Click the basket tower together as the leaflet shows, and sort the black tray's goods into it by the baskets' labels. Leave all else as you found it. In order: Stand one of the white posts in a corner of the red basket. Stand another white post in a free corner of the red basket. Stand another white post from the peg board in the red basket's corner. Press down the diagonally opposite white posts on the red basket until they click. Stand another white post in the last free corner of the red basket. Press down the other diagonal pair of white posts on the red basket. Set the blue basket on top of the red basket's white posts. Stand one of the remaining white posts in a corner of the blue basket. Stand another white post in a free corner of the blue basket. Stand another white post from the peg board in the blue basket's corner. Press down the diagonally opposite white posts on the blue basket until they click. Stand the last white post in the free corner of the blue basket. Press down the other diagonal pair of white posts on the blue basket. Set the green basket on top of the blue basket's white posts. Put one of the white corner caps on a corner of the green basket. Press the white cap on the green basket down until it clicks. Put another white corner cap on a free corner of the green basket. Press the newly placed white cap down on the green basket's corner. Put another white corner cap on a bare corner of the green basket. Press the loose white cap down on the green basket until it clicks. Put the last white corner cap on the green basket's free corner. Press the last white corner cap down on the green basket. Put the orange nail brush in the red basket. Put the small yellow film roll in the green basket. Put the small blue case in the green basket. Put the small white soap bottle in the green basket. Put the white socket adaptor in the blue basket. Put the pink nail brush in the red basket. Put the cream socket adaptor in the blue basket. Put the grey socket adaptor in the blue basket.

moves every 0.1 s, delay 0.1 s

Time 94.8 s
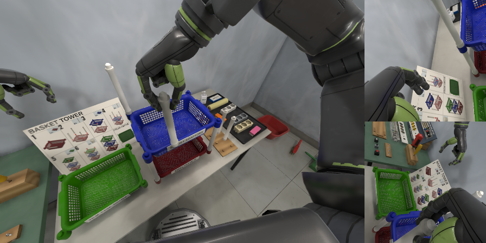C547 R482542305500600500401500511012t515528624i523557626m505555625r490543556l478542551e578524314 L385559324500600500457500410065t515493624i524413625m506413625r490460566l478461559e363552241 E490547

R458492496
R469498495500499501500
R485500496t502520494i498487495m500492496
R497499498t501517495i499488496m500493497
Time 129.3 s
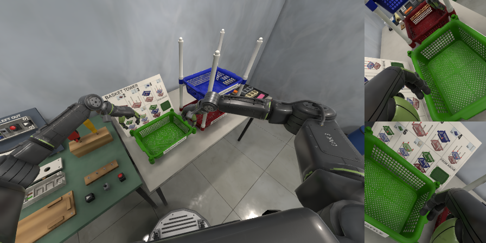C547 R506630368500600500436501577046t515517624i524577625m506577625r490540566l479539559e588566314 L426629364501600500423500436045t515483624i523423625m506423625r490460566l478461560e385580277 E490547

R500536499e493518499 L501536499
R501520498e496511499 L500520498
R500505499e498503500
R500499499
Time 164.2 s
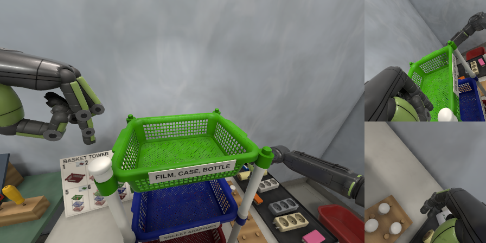C526 R579638370501600499452502588055t515512624i524581625m506582625r490540566l478539559e615571281 L462524289526595516418530451000t521456580i517452624m506456575r490460566l478461559e375539269 E494526

R487550509501504500500 L501506499500500500500
R490540506500503500500 L500506499
R494523503
R497506501
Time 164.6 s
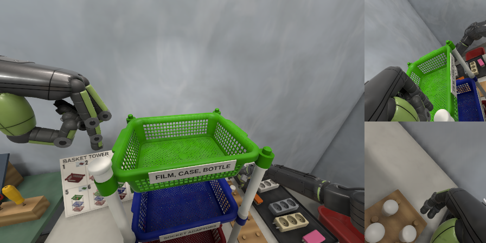C526 R574661374500600499456501590055t515512624i524581625m506582625r490540566l478539559e608580288 L463526289526595516418531451000t521456580i517452624m506456575r490460566l478461559e375540269 E494526

hold
hold
hold
hold
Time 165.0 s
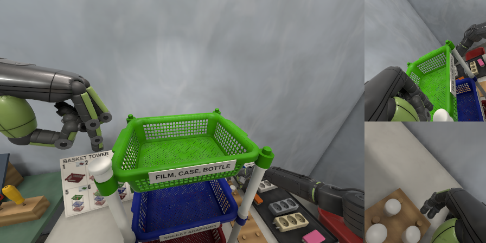C526 R574663374500600500457500590055t515512624i524581625m506582625r490540566l478539559e607581289 L463526289526595516418531451000t521456580i517452624m506456575r490460566l478461559e375540269 E494526

hold
R499498499 L498500499
hold
R499498499 L499499498
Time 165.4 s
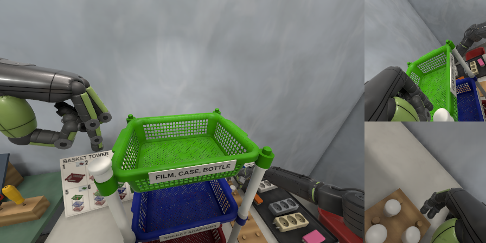C526 R574663374500600500457500590055t515512624i524581625m506582625r490540566l478539559e607581289 L463527289526595516418531451000t521456580i517452624m506456575r490460566l478461559e375540269 E494526

hold
hold
R500508497t500505500i500495500m500495500 L498503496
R501517496 L497507494
R501521497t500505500i500495500m500495500 L497509495
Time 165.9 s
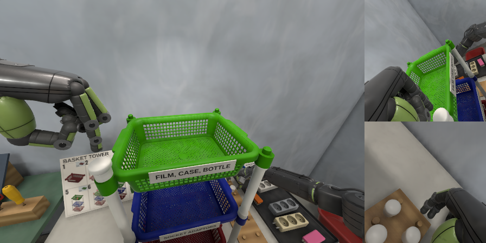C526 R574664374500600500456500590053t515513624i524580625m506581625r490540566l478539559e607582289 L463527289526595516418531451000t521456580i517452624m506456575r490460566l478461559e374541269 E494526

R500519499t500504500i500496500m500495500 L498508498
R500512499t500504500i500496500m500495500 L499507499
Ri500496500m500495500 L499507498
Rt500504500i500496500m500495500 L499507498i499497501
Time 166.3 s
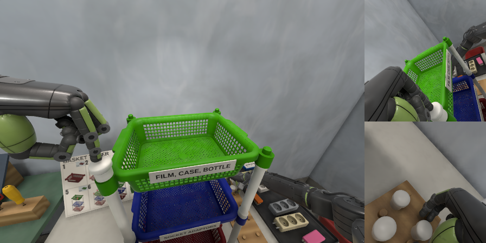C526 R574673374500600499456500590040t515519624i524574625m506574625r490540566l478539559e604587290 L462531288527595516418531451000t521456580i517452624m506456575r490460566l478461559e373543267 E494526

Rt500504500i500496500m500495500 L499510498
Rt500504500i500496500m500495500 L498512498i499497501
Rt500504500i500496500m500495500 L498513499
Rt500504500i500496500m500495500 L499514501
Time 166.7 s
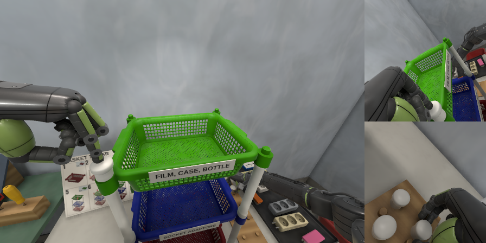C526 R574672374500600500457500590031t515523624i524569625m506568625r490540566l478539559e604587291 L462531288528594517419533451000t521456580i517449625m506456575r490460566l478461559e371545266 E494526

Rt499499500i500496501m501500500 Li500501500
Ri500496501 Li500502500
Ri500495500 L501513501i501503499
Rt500505499i499498499m500497499 Li501505498
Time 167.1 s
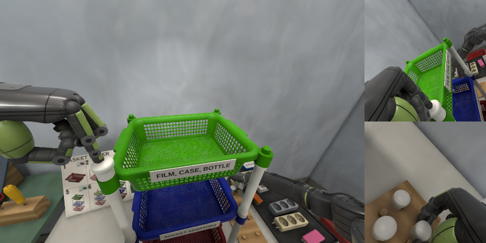C526 R574672374500600500457500590029t515522625i524565626m507567626r490540566l478539559e604587291 L462532288529594517419534452000t521456580i517448626m506456574r490460566l478461559e371545266 E494526

Rt501512498i499496498m499494498r500500498l500501499
Rr500500497l501500497 Li501506498
Rt502513497i499495498l501501497 Li501506498
R499494500t502515497i499493499m500493498r500500497 L500508500i501506498
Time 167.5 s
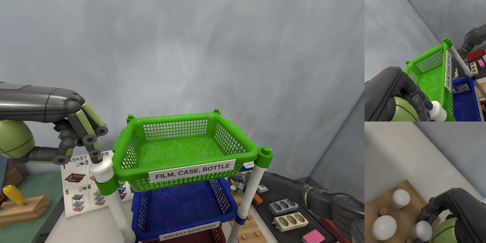C526 R574672374500600500457500590026t515524624i524564625m506565625r490540565l478539558e604587291 L462531288529594517419534452000t521456580i517451625m506456574r490460566l478461559e371545266 E494526

R499486500r500500497l501501498 L501499501i501506498
R499475502t501514497i499493498l500500498 L502489501i501506498
R499464504m500493497r500500497l500500498e508480500 L501479499i501503499
R498453507e507477501 L492476497i500497501
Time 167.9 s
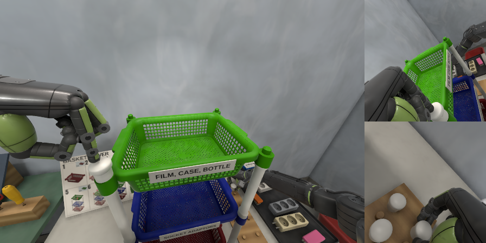C526 R574667374500600500457500590025t515525624i524564626m506565625r490540561l479540555e606584289 L462530288527595516418531451000t521456580i518456623m506456574r490460566l478461559e373543268 E494526

R498445511499500499500r500501497l500501498e503476505 L479478497500499500500i500498501
R496440513498500499500 L463486498500498500500
R493438512497500498500 L448497500500498500500i499498501e481517472
R492436510496499498500t500514497r500501498l500501498 L439502501500498500500e479521465
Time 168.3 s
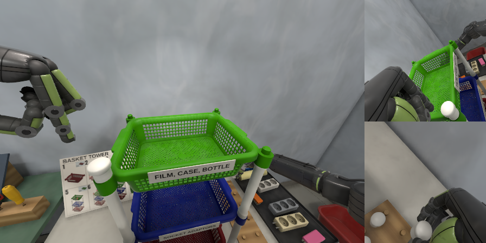C526 R573644379501600498457502590025t515525624i524563625m506565625r490541558l478541553e607573291 L454521288526595516419531450000t521456580i518454624m506456574r490460566l478461559e372541265 E494526

R491435508496499498500t500515496 L437500500500498500500
R491436505495500497500t500514497 L439498500500497500500
R490436504495500497500r500501499 L440498500500497501500
R489437502494500497500t501515496e483470514 L445498500500498501500
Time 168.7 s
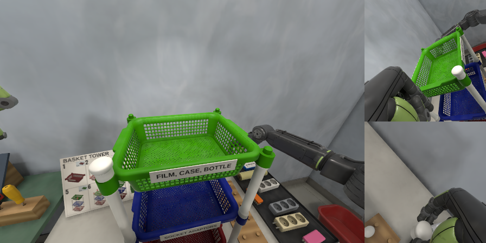C526 R570616383504600492456509590025t515525624i524563625m506565625r490542556l478542551e606563295 L427521289527595517421532447000t521456580i517454624m506456574r490460566l478461559e365549251 E494526

R487438500494500497500 L452498500500498501500e496504485
R484438499495499497500 L467499500
R481438498495499497500t501514497 L486499499
R479440496495500497500
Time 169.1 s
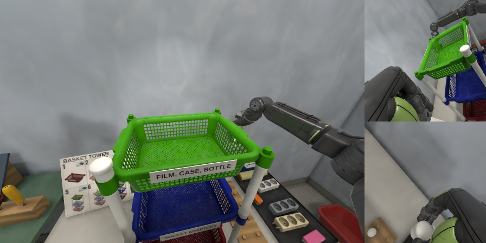C526 R564589384508598484457518588025t515525624i524563625m506565625r490542556l478542551e598550301 L406521290526595518423531445000t521456580i517454624m506456574r490460566l478461559e363551244 E494526

R476442495495500497500
R472444493496500498500
R467446491497500498500t501516496
R463451489t501515497
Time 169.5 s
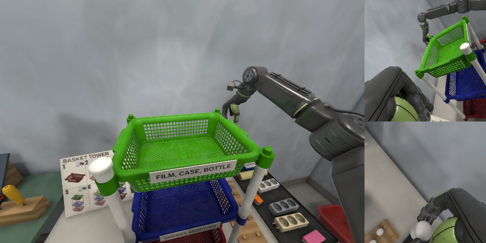C526 R553563382511597477457526587025t515524624i524563625m506565625r490542556l478542551e583537307 L405521290525595518422531445000t521456580i517454624m506456574r490460566l478461559e363551244 E494526

R459457487e464473501
R457463487501499501500e466476499
R455468487502499501500e468481498
R455475488503500502500e472486498
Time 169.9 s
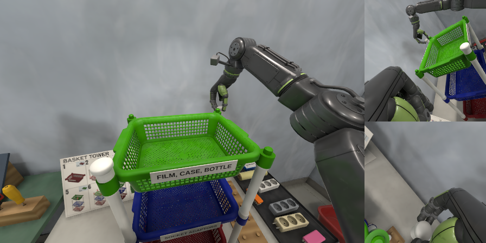C526 R535543377512596476457527586025t515525625i524563625m506565625r490542556l478542551e568525308 L406521290525595518422531445000t521456580i517454624m506456574r490460566l478461559e363551244 E494526

R453479488505500503500
R452483487506500503500
R452487487506500503500
R452491487506500503500
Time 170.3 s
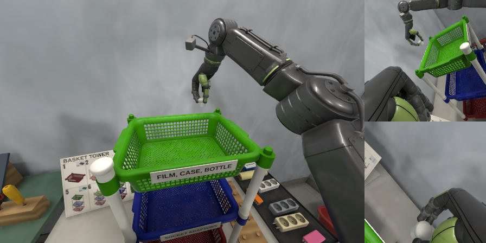C526 R513534373509598483456519588025t515525625i524563625m506565625r490542556l478542551e558519307 L406521290525595518422531445000t521456580i517454624m506456574r490460566l478461559e363551244 E494526

R452492486506499504500
R451493484506499504500e481493496
R452494482506500503500e480492494
R452494479506500503500e477494494
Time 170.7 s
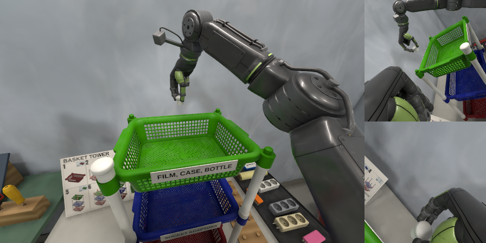C526 R491531368504600492454509589025t515525625i524563625m506565625r490542556l478542551e549517305 L406521290525595518422531445000t521456580i517454624m506456574r490460566l478461559e363551244 E494526

R452494476505500503500e474495493
R454494473503500502500e472495491
R457494470502499502500e471493490
R463499471
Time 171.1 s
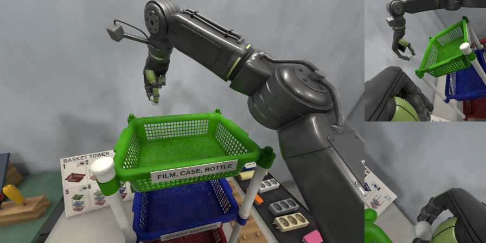C526 R469528358501600499454502589025t515525625i524563625m506565625r490542556l478542551e539514302 L406521290525595518422531445000t521456580i517454624m506456574r490460566l478461559e363551244 E494526

R472507475
R484508483
R495504492
hold
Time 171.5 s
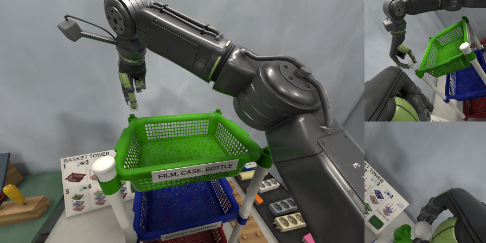C526 R455530348500600500454500589025t515525625i524563625m506565625r490542556l478542551e532513300 L406521290525595518422531445000t521456580i517454624m506456574r490460566l478461559e364551245 E494526

hold
hold
hold
hold
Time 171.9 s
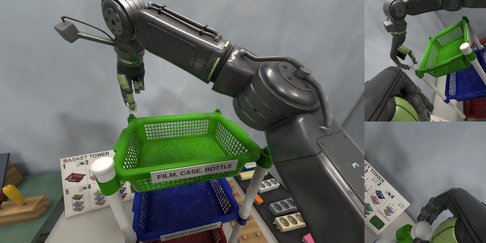C526 R455530348500600500454500589025t515525625i524563625m506565625r490542556l478542551e532513300 L406521290525595518422531445000t521456580i517454624m506456574r490460566l478461559e363551244 E494526

R503499498 L502498498
R504500498
L503499499
hold
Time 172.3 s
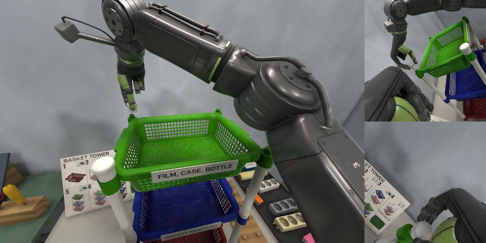C526 R455530348500600500454500589025t515525625i524563625m506565625r490542556l478542551e533513300 L406521290525595518423531445000t521456580i517454624m506456574r490460566l478461559e364551245 E494526

hold
R497501500497500499500t501515496i499495499m500494498
R494504502494500499500
R495507501
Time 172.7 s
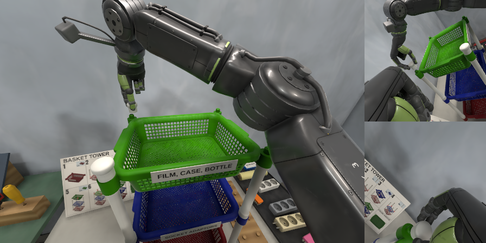C526 R455531348501600498454502589025t515525625i524563625m506565625r490542556l478542551e531513300 L406521290525595518422531445000t521456580i517454624m506456574r490460566l478461559e363551245 E494526

R499507499
R503507498
R504506498
R502507499i499493498m499492497
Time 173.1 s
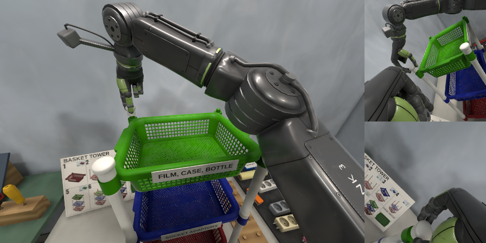C526 R453534348501600494454506588025t515525624i524564626m507566625r490542556l478542551e529515301 L406521290525595518423531445000t521456580i517454624m506456574r490460566l478461559e364551245 E494526

R501505500t500514496
R501503499
Rt500515496m500493498
Rt501518495i499493498m500492498
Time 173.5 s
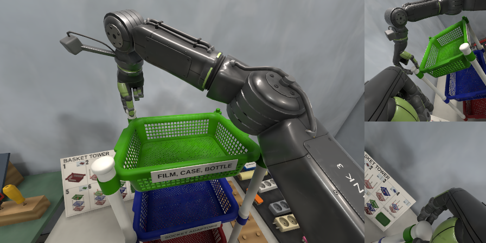C526 R453536348501600494454505588025t515525624i524563625m506565625r490542556l478542551e530516302 L406521290525595518422531445000t521456580i517454624m506456574r490460566l478461559e364551245 E494526

R502501500499500500500t501520495i499492498
Rt501520494m500491497
R502500499
Rt501515496i499494498m500493497
Rt500505499i500498499m500498499
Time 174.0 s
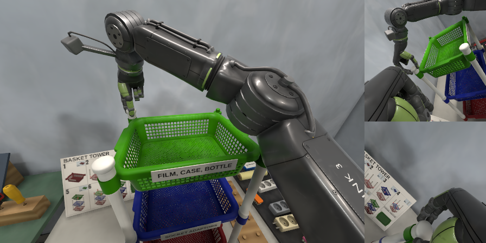C526 R453536348501600494454506588024t515525624i524563625m506565625r490542556l478542551e530516302 L406521290525595518422531445000t521456580i517454624m506456574r490460566l478461559e364551245 E494526

R502499499t500499500i500501500m500501500
Rt500497500i500503500m500503500
Rt500495500i500505500m500505500
Rt500485500i500519500m500516500r500500503l500499504
Rt500487500i500516500m500514500r500499504l500499503
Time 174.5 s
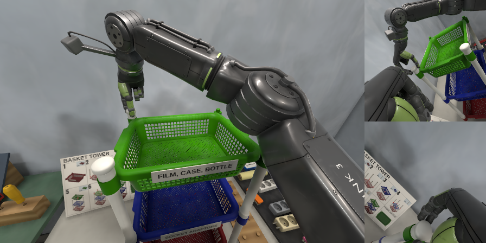C526 R453537348501600493454506588033t515521624i524567625m506569625r490542556l478542551e530516302 L406521290525595518422531445000t521456580i517454624m506456574r490460566l478461559e364551245 E494526

R501498499t500493500i499511500r500498507l501498506
R501496499r500499504l500499503
R501490498t500502500r500500504l500500503 L504499501500499500500
R502483498r500500502l500500502 L507499505
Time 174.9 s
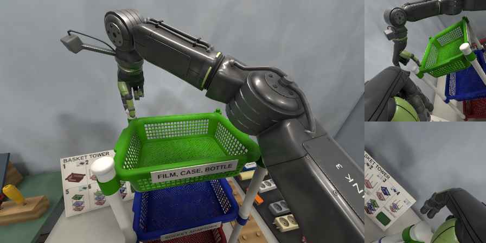C526 R453536348501600493454506588056t515511624i524582625m507582625r490541562l478540557e530516302 L406521290525595518423531445000t521456580i517454624m506456574r490460566l478461559e364551244 E494526

R502476498r500500502 L509499507500499500500
R504472497r500500502 L509499508
R516473494r500500502l501500501 L509499509500499500500
R531477490r500499501e527483496 L510499509500498500500
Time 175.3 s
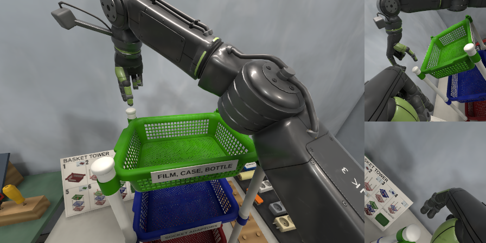C526 R454525348501600493454506588055t515512624i523582625m507582625r490541565l478540558e525513297 L410521294525595518423531444000t521456580i517454624m506456574r490460566l478461559e364551247 E494526

R549484489e551482500 L512499510
R560490488500501500500e562489502 L514499511501499500500
R564497488500503500500e562497502 L514499512501498500500
R563501489500505500500e560502499 L512499512500498500500
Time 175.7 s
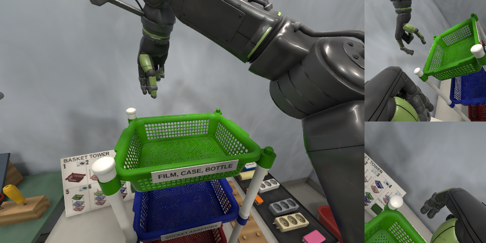C526 R476520343500600494455505589055t515512624i523582625m507582625r490540566l479540559e545507297 L414521299525595519425531442000t521456580i517454624m506456574r490460566l478461559e365550251 E494526

R562505491500506500500e557506496 L511499513500498500500
R561508493501506499500e555509493 L511499513500498500500
R562512495500506499500e552513492 L512500513500498500500
R563514497500507500500e550517490 L514500514501498500500
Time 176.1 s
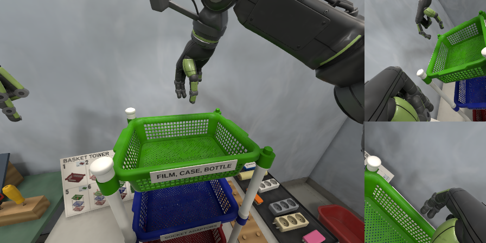C526 R502523340500600495463504593055t515512624i523582625m507582625r490540566l479540559e572509295 L419522305524595519427531439000t521456580i517454624m506456574r490460566l478461559e367549255 E494526

R562518500500507500500e548520488 L515500515501498500500
R557518501500506499500e541521487 L513500513
R534511500e523513492 L508499507500499500500
R511503499
